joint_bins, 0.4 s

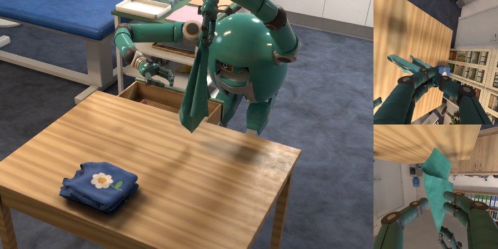R joints 86 86 -44 109 -23 25 21, 595 -113 963, 39 91 -11, -92 39 -5, 27, tips 0 -22 145, 12 22 147, -12 21 147. L joints 168 38 -86 51 -96 102 51, 640 70 1201, 64 20 -74, 75 8 66, 0, tips 0 3 145, 12 -3 147, -12 -4 148. Torso joints 271. Base. Camera 2224 766 1978, -75 -36 -55, -45 89 2

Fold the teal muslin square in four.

194 142 50 162 87 68 189 55 128 128 128 128 128 128 128 128 128 126 128 129 125 127 125 144 0 128 128 128 128 128 128 128 128 128 128 128 128 128
